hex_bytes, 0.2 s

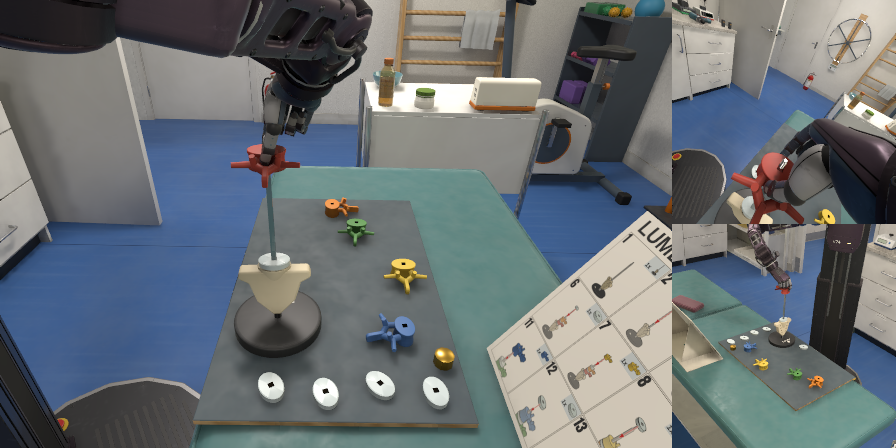R -85 204 510, -32 95 -4, -13 0 99, 19, tips 13 18 105, 13 61 105, 6 37 53, -8 36 47, -18 35 43. Base. Camera 525, 1 53 85, 100 -2 0

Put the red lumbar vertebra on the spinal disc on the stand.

74E800A01800800800F3A800800800800800800800800800800800800800800800800800800
